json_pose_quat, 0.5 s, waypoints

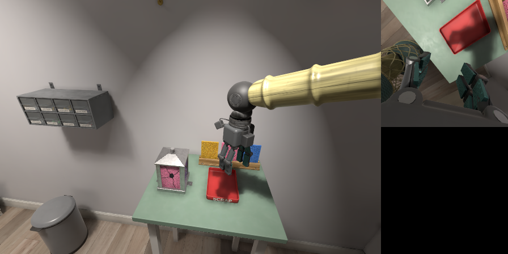R 592 159 226, 0 -1 -100, 88 -47 0, 68. Base. Camera 128 48 589, 76 47 -44, 53 -85 0
{"arm": {"position": [0.592, 0.159, 0.226], "rotation": [0.004, 0.856, 0.516, -0.003], "gripper": 0.068}, "base": [0.000, 0.000, 0.000]}

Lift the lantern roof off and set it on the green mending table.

{"arm": {"position": [0.597, 0.312, 0.231], "rotation": [0.003, 0.723, 0.691, -0.002], "gripper": 0.057}}
